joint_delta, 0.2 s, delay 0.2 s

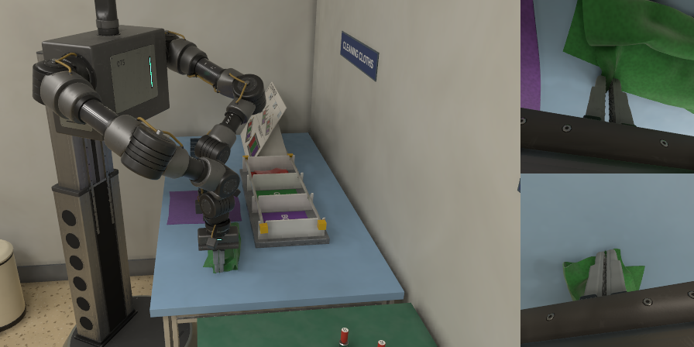R joints 76 19 -116 86 -59 -11 36, 494 -173 814, 0 0 -100, -86 -51 0, 2. L joints 77 -8 -124 91 -58 -14 40, 381 -14 814, 1 0 -100, 51 -86 1, 7. Torso joints 836. Base. Camera 1083 -1252 1662, -36 84 -41, 92 40 1

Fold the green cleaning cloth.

R498498498495500501498502 L499501499495502505492495 B500500500
